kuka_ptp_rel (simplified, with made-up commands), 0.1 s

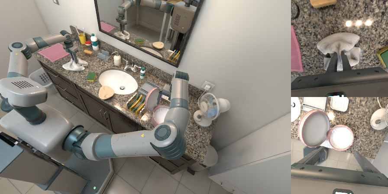R joints -15 129 14 96 127 -83 14, 509 -512 253, 0 0 -100, 0 -100 0, 128. L joints 104 51 -109 69 101 -86 16, 693 491 57, 0 0 -100, 0 -100 0, 16. Torso joints 621. Base. Camera -23 -524 984, 58 19 -80, 44 -89 10

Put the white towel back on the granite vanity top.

L: PTP_REL {A1 -0.01, A2 -0.09, A3 -0.02, A4 -0.02, A5 -0.07, A6 -0.04, A7 0.17}
L: GRIP(56.5)
